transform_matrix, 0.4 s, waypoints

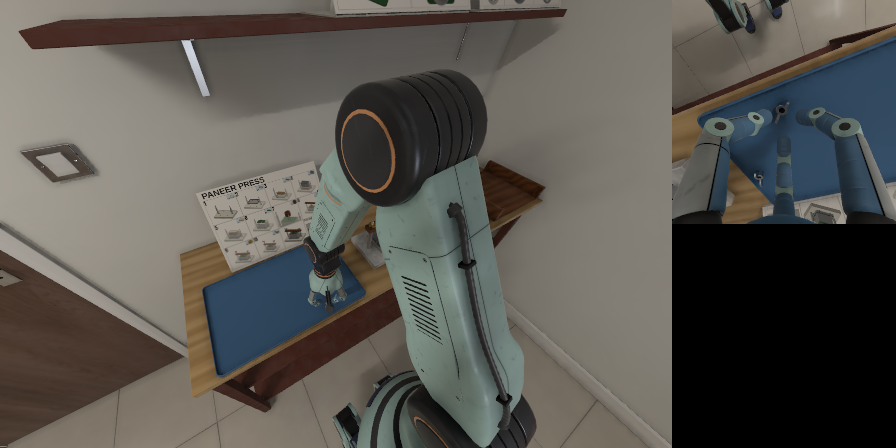R 340 30 57, 1 0 -100, 79 62 1, 32, tips 0 -24 147, 21 12 147, -21 12 147. Base. Camera 41 169 712, 61 -35 -71, -50 -86 0
matrix: -0.617 0.787 0.005 0.340 0.787 0.617 0.004 0.030 0.000 0.007 -1.000 0.057; gripper: 0.032; thumb: 0.000 -0.024 0.147; index: 0.021 0.012 0.147; middle: -0.021 0.012 0.147
base: 0.000 0.000 0.000

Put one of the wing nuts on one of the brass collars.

matrix: -0.617 0.787 0.007 0.341 0.787 0.617 0.004 0.032 -0.001 0.008 -1.000 0.017; gripper: 0.033
